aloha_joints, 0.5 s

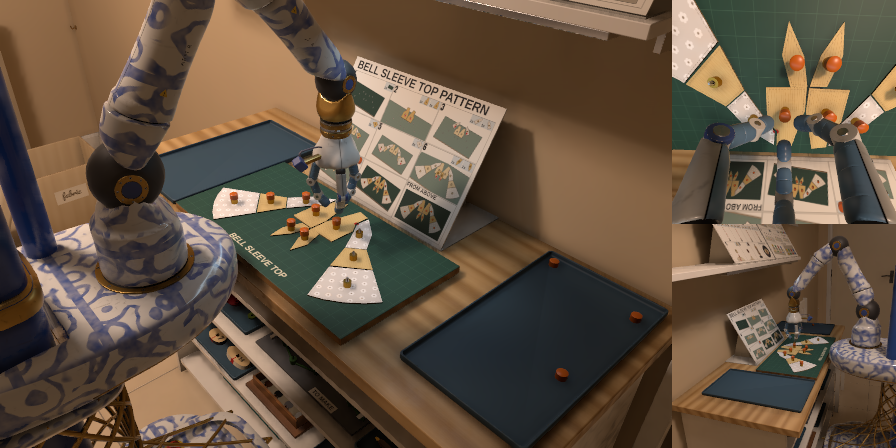R joints 15 22 12 120 -8 39 -60, 446 -38 86, 0 -1 -100, 47 88 -1, 27, tips 0 -22 146, 19 11 147, -18 11 146. Torso joints 508. Base. Camera -207 -798 693, 54 63 -55, 76 -65 0
[0.270, 0.383, 0.207, 2.094, -0.137, 0.673, -1.048, 0.19, 0.000, -0.022, 0.146, 0.019, 0.011, 0.147, -0.018, 0.011, 0.146, 0.508, 0.000, 0.000, 0.000]

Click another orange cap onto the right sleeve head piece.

[0.273, 0.383, 0.207, 2.092, -0.135, 0.676, -1.052, 0.20, 0.000, -0.022, 0.146, 0.019, 0.011, 0.147, -0.019, 0.011, 0.146, 0.508, 0.000, -0.008, 0.000]
